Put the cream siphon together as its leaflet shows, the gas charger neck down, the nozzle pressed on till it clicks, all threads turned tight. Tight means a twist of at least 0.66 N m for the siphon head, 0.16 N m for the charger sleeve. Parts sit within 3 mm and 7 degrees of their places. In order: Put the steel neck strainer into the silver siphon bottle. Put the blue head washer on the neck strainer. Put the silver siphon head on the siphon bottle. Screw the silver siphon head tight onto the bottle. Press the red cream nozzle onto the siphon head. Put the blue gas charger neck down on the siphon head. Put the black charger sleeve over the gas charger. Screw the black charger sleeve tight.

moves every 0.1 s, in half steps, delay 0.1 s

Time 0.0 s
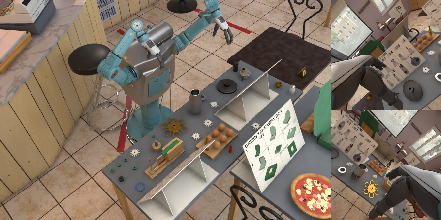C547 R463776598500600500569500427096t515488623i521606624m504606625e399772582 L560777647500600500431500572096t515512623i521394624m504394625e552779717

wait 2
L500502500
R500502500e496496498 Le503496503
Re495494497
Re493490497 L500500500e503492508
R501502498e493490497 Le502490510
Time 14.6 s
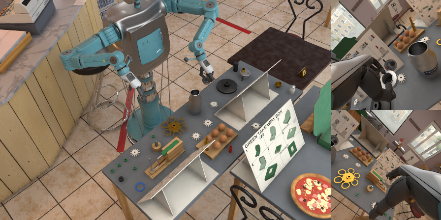C547 R438790549500600500569500428096t515488623i521606624m504606625e351753583 L535827612500600500430499572019t517477606i517431608m506455564e548758696

L433466416e442492416
L436476420e440498424
L442484429498502499500e442502434
L459500450
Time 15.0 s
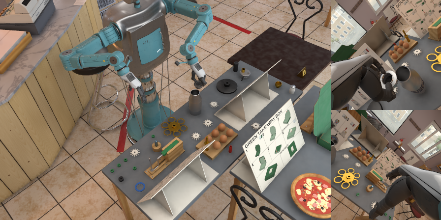C547 R438790549500600500569500428096t515488623i521606624m504606625e351753583 L522820595500600501430499572019t517477606i517431608m506455564e537755679

L476514471
hold
L499504497
hold
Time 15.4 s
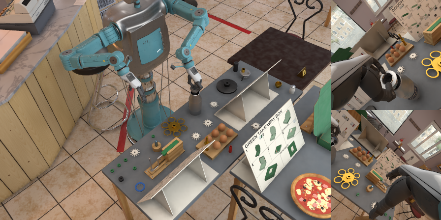C547 R438790549500600500570500428096t515488623i521606624m504606625e351753583 L517822590500600500431500572019t517477606i517431608m506455564e530757673

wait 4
L500502500
L503504499497498501500
L503508499495498502500
L504508500493500501500
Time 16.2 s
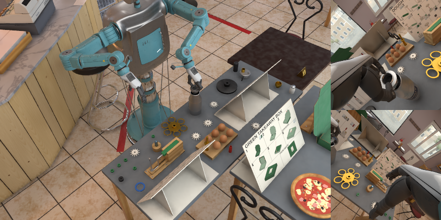C547 R438790549500600500569500428096t515488623i521606624m504606625e351753583 L517822590500600500430500572019t517477606i517431608m506455564e531757673

L503510499
L503510499497500501500
L501512498
L502510501
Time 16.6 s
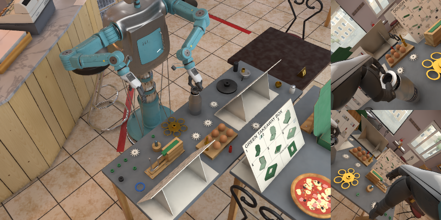C547 R438790549500600500569500428096t515488623i521606624m504606625e351753583 L518824589499600496431502572019t517477606i517431608m506455564e532759674

L502510501
L500510500
L500512500
L500500500
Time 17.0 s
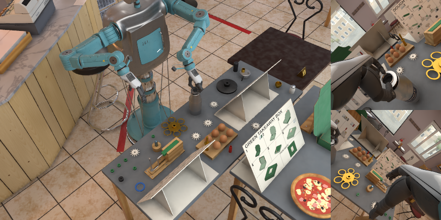C547 R438790549500600500569500428096t515488623i521606624m504606625e351753583 L518826589499600496430502572019t517477606i517431608m506455564e532760674

L502496501
hold
hold
hold
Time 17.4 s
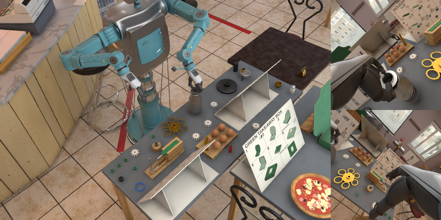C547 R438790549500600500569500428096t515488623i521606624m504606625e351753583 L518826589499600496430502572019t517477606i517431607m506455564e532760674

hold
L500492500
L500486500
L500482500
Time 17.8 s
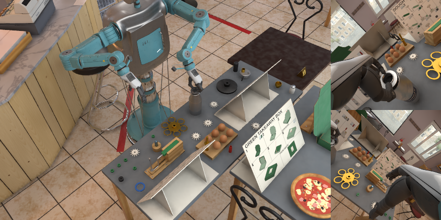C547 R438790549500600500569500428096t515488623i521606624m504606625e351753583 L518826589499600496430502572019t517477606i517431608m506455564e532760674

L500484500t499499499i501503499m500501502
hold
L500496500m500501503
hold
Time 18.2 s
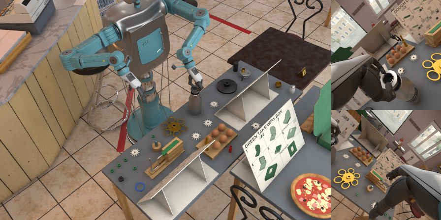C547 R438790549500600500569500428096t515488623i521606624m504606625e351753583 L518823589499600496430502572018t517477606i517431608m506456566e532758674

hold
L500500500497500501500
L503502499493500501500
L503506499491500500500
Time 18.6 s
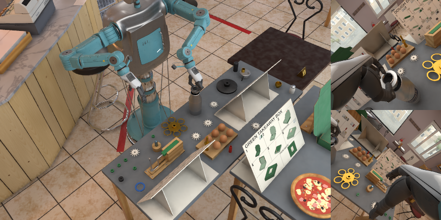C547 R438790549500600500569500428096t515488623i521606624m504606625e351753583 L518823589498600495430503572018t516477606i518431608m506456567e532758674

L503510499493500501500
L503512499
L503512499
L501512498
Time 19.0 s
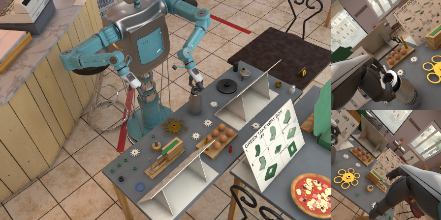C547 R438790549500600500569500428096t515488623i521606624m504606625e351753583 L519825589498600491430505572018t516477606i518431608m506456567e534760676

L500512500
L500514500
L502512501
L502512501
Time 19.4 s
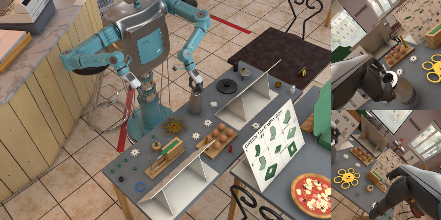C547 R438790549500600500569500428096t515488623i521606624m504606625e351753583 L519827589498600491430505572018t516477606i518431607m506456567e534762675

L502510501
L501510498
L501508498t501498500i500501500m500500501
L500506500i500502500
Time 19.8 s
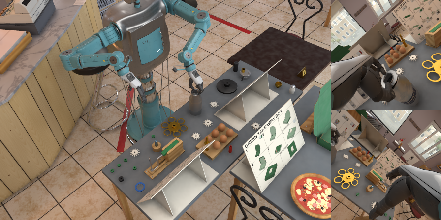C547 R438790549500600500569500428096t515488623i521606624m504606625e351753583 L519829589498600491430505571016t516476606i518434607m506456567e533763675

L500504500t501498500m500499500
Lt500497500i500503500m500500499
Lt500497499i500503500m500500498
L500500500t500497499m500500498
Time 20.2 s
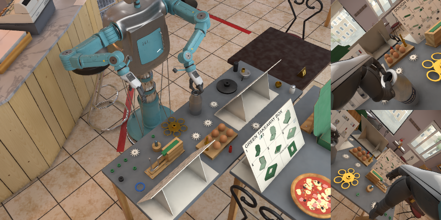C547 R438790549500600500569500428096t515488623i521606624m504606625e351753583 L519830589498600491430505572013t517474606i518437607m506456567e533764675

Lt500497499i500502499m500499498
Lt501499500i500499500m500499500
Lt500505501i499493501m500501504
Lt498509501i498488501m500501508
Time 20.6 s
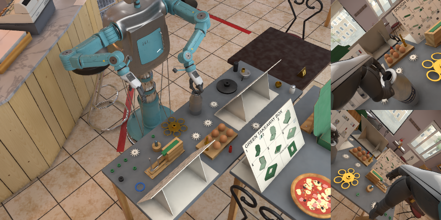C547 R438790549500600500569500428096t515488623i521606624m504606625e351753583 L519830589498600491430505572009t517471605i518438606m506455566e533764675

Lt499508502i499488501m500501508
Lt498508501
Lt500504500
Lt500501499
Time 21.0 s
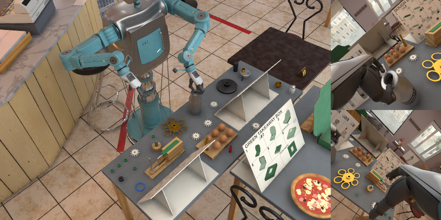C547 R438790549500600500569500428096t515488623i521606624m504606625e351753583 L519830589498600491430505572026t515482607i517425608m506457574e533764675

Lt501499499i499500500
L500494500
L500486500
L500476500
L500470500
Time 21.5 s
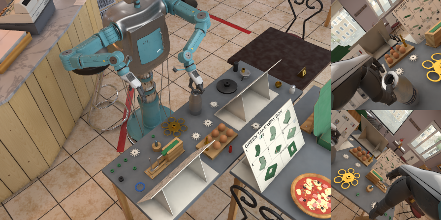C547 R438790549500600500569500428096t515488623i521606624m504606625e351753583 L519829589498600491430505572026t516482606i516425608m506457575e534763676

L500470500
L500478500
L500486500
hold
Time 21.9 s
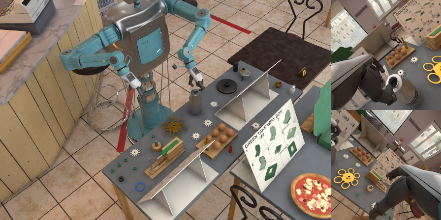C547 R438790549500600500569500428096t515488623i521606624m504606625e351753583 L519823589498600491430505571026t516482606i516425608m506457575e534760676

hold
hold
L500484500
L500468500
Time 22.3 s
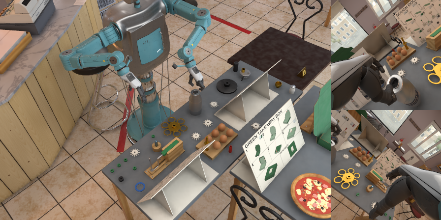C547 R438790549500600500569500428096t515488623i521606624m504606625e351753583 L519822589498600491430505572026t516482606i516425608m506457575e534760676

L500462500
L500468500
L500482500
L500494500
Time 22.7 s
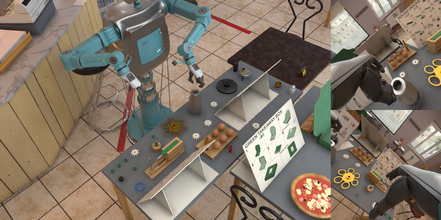C547 R438790549500600500569500428096t515488623i521606624m504606625e351753583 L519816589498600491430505572026t516482606i516425608m506457575e535756677

hold
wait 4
B502498498
B506493493
B513486486
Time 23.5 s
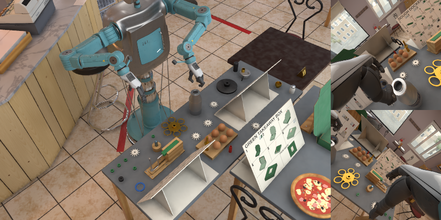C547 R438789549500600500569500428096t515488623i521606624m504606625e351753583 L519815589498600491430505572026t516482606i516425608m506457575e535756676

B520479478
B526471471
B531465465
B535459460
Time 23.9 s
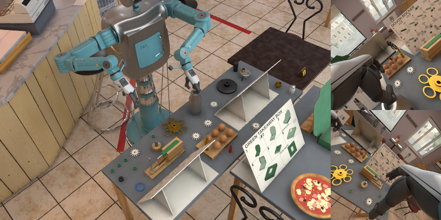C547 R428789537500600500565500424096t515488623i521606624m504606625e343753577 L511815572497600491435505576026t516482606i516425608m506457575e532756658

B539455456
B542452453
B543450451
B544448449
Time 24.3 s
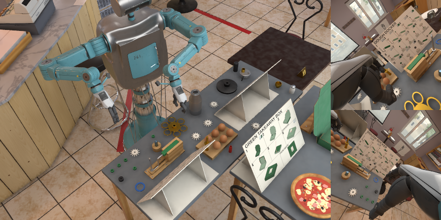C547 R404790513500600500554500416096t515488623i521606624m504606625e325753564 L491815537496600491445505584026t516482606i516425608m506457575e523756620

B544449449
B543450451
B540453454
B537457457
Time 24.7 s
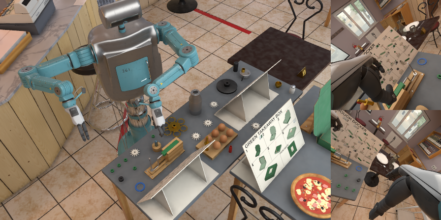C547 R373790489500600500541500409096t515488623i521606624m504606625e303753552 L462815500495600492459505591026t516482606i516425608m506457575e507756577

B533462461
B529467467
B524473474
B518481481
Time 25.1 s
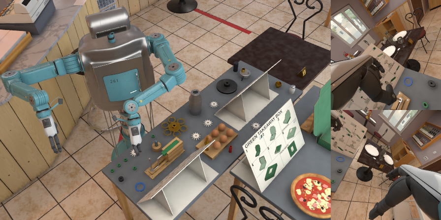C547 R346790475501600500530500404096t515488623i521606624m504606625e284753546 L436815474494600493470505595026t516482606i516425608m506457575e490756546

B511488488
hold
hold
hold
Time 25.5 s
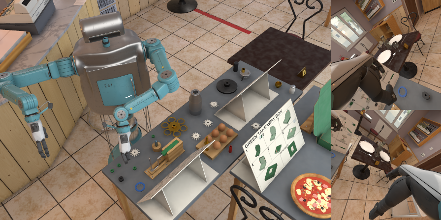C547 R336790470501600500526500403096t515488623i521606624m504606625e277753543 L426815466494600493474505596026t516482606i516425608m506457575e483756536

hold
hold
hold
hold
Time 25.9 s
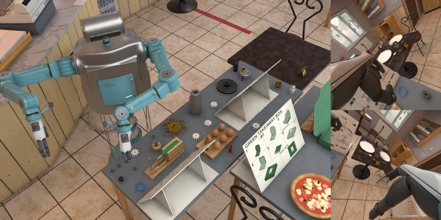C547 R337790471500600500526500403096t515488623i521606624m504606625e277753544 L427815467494600493474505596026t516482606i516425608m506457575e483756536

hold
L503520497t501495500i501506500
L508544497501500498500t501489500i501511500
L513572495503500497500t500497500i500501500m500500499
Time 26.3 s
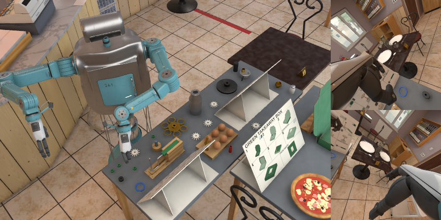C547 R337790471500600500526500403096t515488623i521606624m504606625e277753544 L427816467494600493474505596025t516481606i516426608m506457575e483757536

L516588494503500497500t500498499i500501499m500500497
L520604494504500495500t500502500i501504500m499500500e489552499
L520608494504500495500t501498500i501505500m500500501e484552501
L521610492504500495500t501497500i501504500e482558505
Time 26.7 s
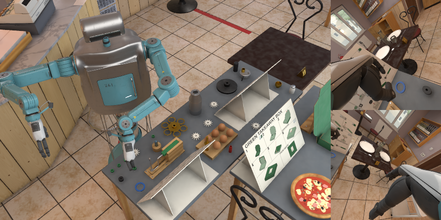C547 R337790471500600500526500403096t515488623i521606624m504606625e277753544 L430834466496600496474503596017t517476606i517431607m506457573e482766536

L520608494503502497500t500496500i500502500e477562503
L518602495503502497500t500497500i500502500e473558505
L516590494502500496500t500497500
L511570496t500500499
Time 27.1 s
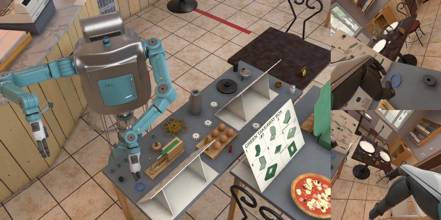C547 R337790471500600500526500403096t515488623i521606624m504606625e277753544 L435856465499600499475500597011t517472606i518436608m506457574e477778537

L505550498t500498499i500504499m500500497
L503524499500500500500t500501500i499500500m499500500
Lt500498500i500502499m500500499
L500500500t500499501i500498501m500500502
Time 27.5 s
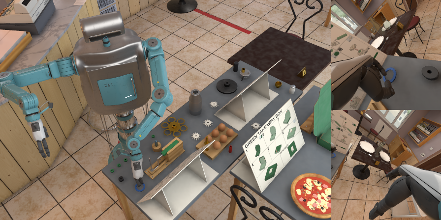C547 R337790471500600500526500403096t515488623i521606624m504606625e277753544 L436867464500600500474500597008t517470606i518438607m506457573e473786538

hold
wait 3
L500502500
L499504497
L499508497
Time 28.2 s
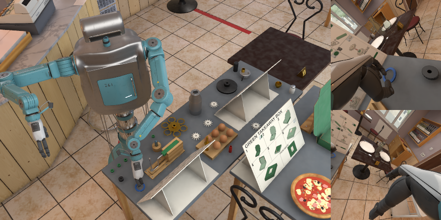C547 R337790471500600500526500403096t515488623i521606624m504606625e277753544 L436867464500600500474500597008t517469607i518436608m506457574e473786538

L499508497
L501510498
L501510498
L500510500
